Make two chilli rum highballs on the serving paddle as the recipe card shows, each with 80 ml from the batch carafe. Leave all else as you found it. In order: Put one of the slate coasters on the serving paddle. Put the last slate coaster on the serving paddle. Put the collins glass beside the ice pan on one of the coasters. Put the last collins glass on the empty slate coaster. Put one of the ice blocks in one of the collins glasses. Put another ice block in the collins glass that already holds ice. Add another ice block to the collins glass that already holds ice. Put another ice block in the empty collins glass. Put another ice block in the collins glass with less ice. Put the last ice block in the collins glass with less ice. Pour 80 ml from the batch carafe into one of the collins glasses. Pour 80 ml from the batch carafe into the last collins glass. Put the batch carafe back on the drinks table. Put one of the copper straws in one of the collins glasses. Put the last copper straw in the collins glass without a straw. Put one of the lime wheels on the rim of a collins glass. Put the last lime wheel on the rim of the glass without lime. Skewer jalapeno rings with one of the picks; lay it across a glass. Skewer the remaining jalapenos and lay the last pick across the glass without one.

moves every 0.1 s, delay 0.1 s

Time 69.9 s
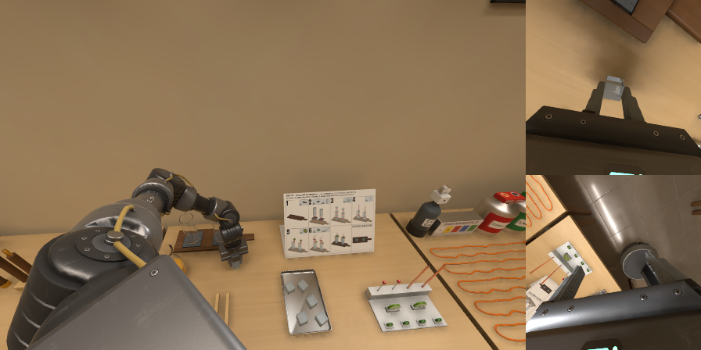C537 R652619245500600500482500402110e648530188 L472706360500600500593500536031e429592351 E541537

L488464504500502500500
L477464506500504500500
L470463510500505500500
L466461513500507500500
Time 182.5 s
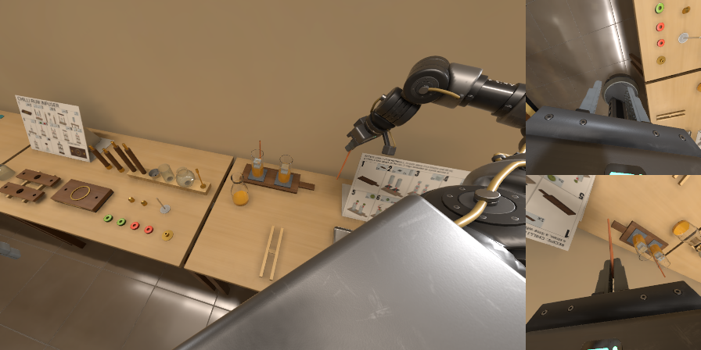C551 R577619375484594530413500452005e634548319 L361612273500600500569500572042e355525216 E470551

R453491532500491500500e462508541
R453490532500491500500e460501538
R454492531501491500500e459496535
R455493531501491500500e459488532
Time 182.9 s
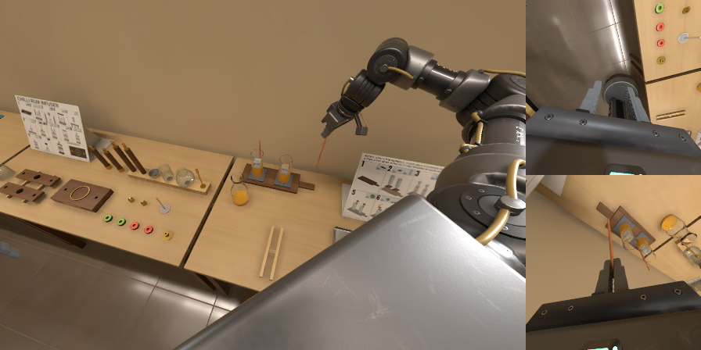C551 R554615389479594526421499438005e617553337 L361612273500600500569500572042e355525215 E470551

R458495531501492500500e460484528
R463497528501494500500e462486523 Le500501500
R470502524501496500500e468494518
R478507519e475499513
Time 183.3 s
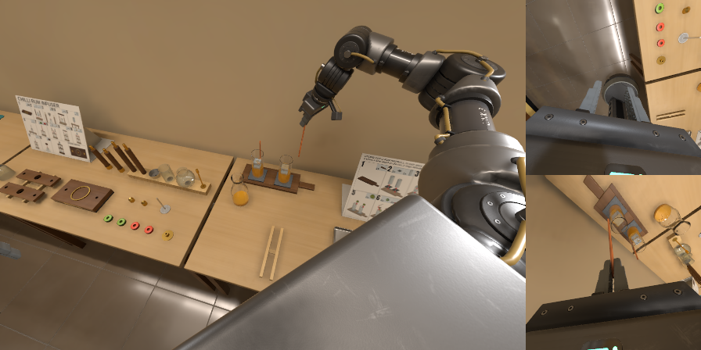C551 R536613402476594524429500430005e600548348 L361612273500600500569500572042e355525216 E470551

R485508513500499500500e481501509
R491506509e487503506
hold
R500501501
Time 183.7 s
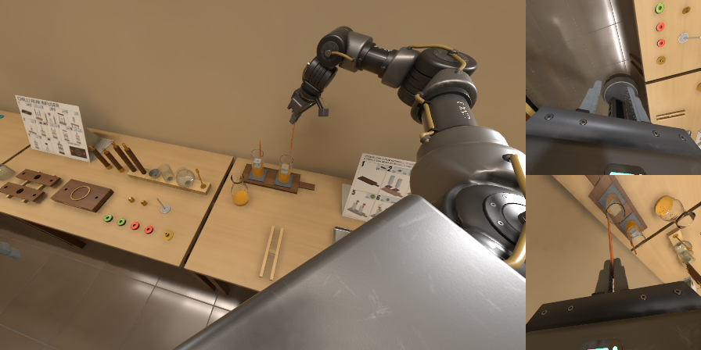C551 R529616408476594523430500428005e591548352 L361612273500600500569500572042e355525215 E470551

hold
hold
hold
hold
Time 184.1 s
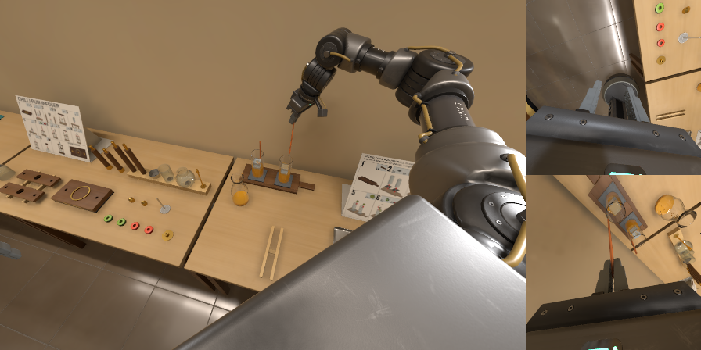C551 R529616408476594524430500428005e591548352 L361612273500600500569500572042e355526216 E470551

hold
R499510499
R499520498
R499528499
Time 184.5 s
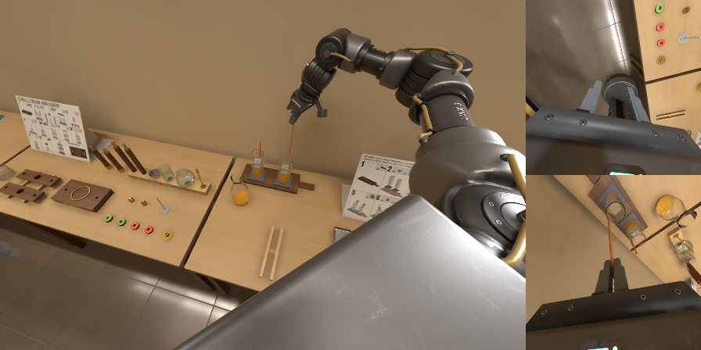C551 R529617408476594524430500428005e591549352 L361612273500600500569500572042e355526216 E470551

R500529500
R500531500
R500532499
R500534499
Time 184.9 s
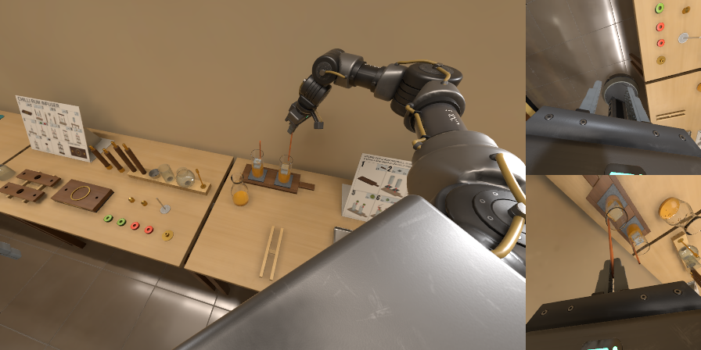C551 R529630408476594523430500428005e590555352 L361612273500600500569500572042e355526215 E470551

R500536500
R500537500
R500534500e496514499
R500528500
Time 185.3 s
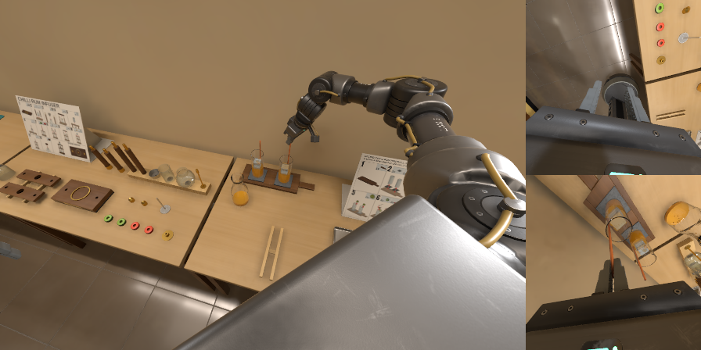C551 R529644408476594523430500428005e589563352 L361612273500600500569500572042e355526216 E470551

R500520500
R500514499
R500510499
R500505500
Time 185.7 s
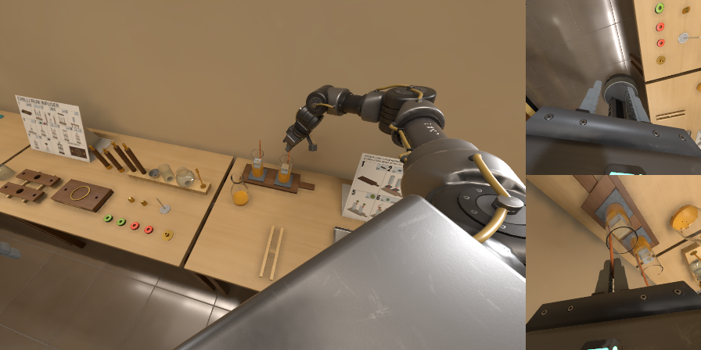C551 R529654408476594524430500428005e587566352 L361612273500600500569500572042e355525215 E470551

R501502500
hold
hold
hold
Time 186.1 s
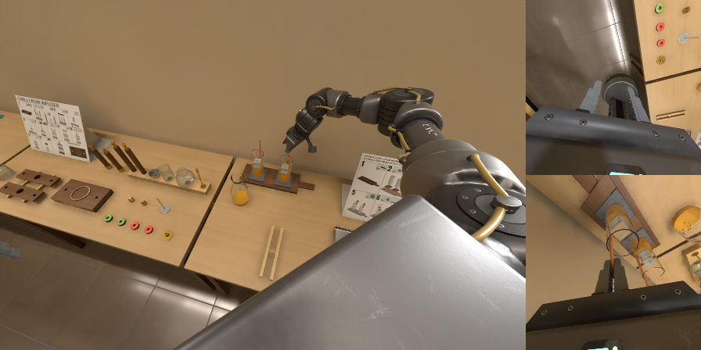C551 R529655408476594524430500428005e587567352 L361612273500600500569500572042e355525215 E470551

hold
R500500500500500500519
hold
hold
